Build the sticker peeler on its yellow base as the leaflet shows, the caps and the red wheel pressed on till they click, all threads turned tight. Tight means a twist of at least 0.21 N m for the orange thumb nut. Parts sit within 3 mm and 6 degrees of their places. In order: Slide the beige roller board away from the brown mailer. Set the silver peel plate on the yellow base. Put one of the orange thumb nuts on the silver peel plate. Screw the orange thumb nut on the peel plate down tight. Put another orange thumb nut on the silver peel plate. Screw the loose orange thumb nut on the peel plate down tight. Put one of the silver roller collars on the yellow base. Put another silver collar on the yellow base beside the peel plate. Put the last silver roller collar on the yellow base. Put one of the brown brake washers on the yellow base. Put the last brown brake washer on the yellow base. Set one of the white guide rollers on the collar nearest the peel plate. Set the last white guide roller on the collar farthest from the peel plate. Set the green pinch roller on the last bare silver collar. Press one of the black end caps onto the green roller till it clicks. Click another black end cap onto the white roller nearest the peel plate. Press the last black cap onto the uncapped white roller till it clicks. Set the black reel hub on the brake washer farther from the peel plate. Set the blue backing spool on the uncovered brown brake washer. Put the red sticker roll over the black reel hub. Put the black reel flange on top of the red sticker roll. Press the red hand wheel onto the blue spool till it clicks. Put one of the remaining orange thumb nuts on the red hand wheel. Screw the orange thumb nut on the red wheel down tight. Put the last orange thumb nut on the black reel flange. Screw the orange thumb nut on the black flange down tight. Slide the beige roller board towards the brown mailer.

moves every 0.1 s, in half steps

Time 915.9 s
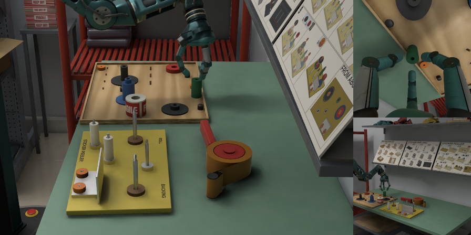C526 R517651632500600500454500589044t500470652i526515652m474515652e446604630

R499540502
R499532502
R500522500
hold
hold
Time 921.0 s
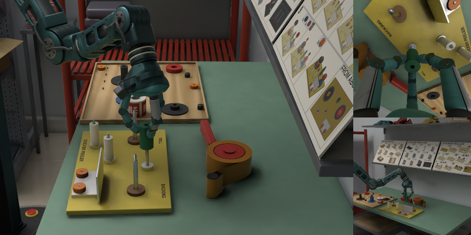C526 R484642523500600500454500589026t500479652i519511652m482510652e429611577

R500562500
R500548500
R500530500
hold
hold
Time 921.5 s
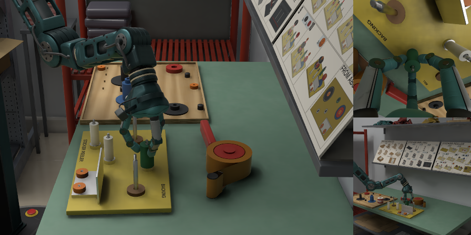C526 R484654522500600500454500589026t500479652i519511652m482510652e427613578

hold
R500500500t500508497i490494496m510494496
Rt500503499i497498499m503498499
Rt500499500i501500500m499500500
Rt500499500
Rt500498500i501501500m499501500
Rt500498500i502501500m498501500
Rt500495500i505503500m495503500
Rt500495500
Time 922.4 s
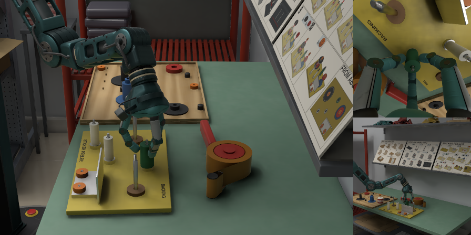C526 R484654522500600500454500589032t500476652i522512652m479512653e427613579

Ri502501500
hold
R500496500
R500470500
R503444505
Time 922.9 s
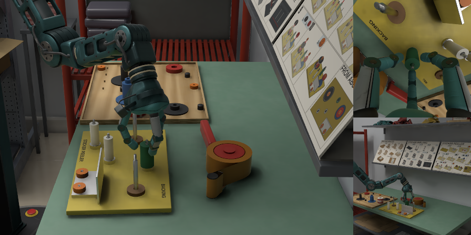C526 R484652523500600500454500589040t500471652i524514652m475514653e427613578

R523440529
R547454556500498500500i501500500
R564472580
R569486592500496500500
R566496600
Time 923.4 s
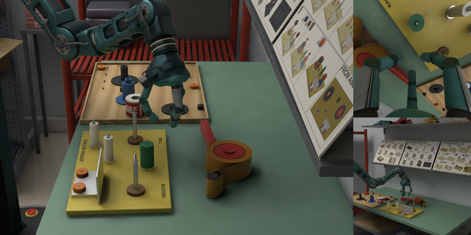C526 R498642540500600500452501588041t500471652i525514652m475514653e435610583

R561500603
R554504605502498501500
R553506607502496501500
R547508607500496500500
R542510611501496498500
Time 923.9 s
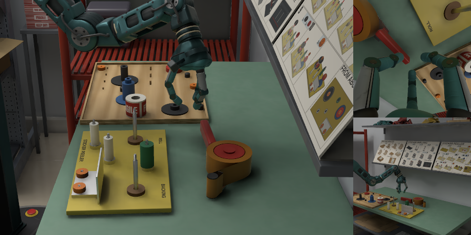C526 R510643564500600500450500587041t500471652i525514652m475514653e442608596

R535514613
R530518612500496500500
R525522613
R520528612
R516540608500498500500
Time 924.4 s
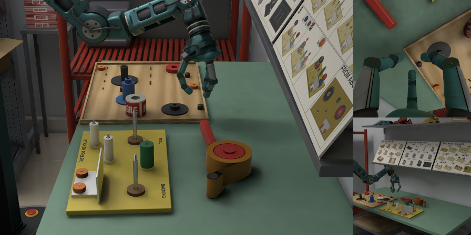C526 R518649596500600500448500586041t500471652i525514652m475514653e445608610

R509550600501496498500
R503554572
R500550541
R500532516
hold
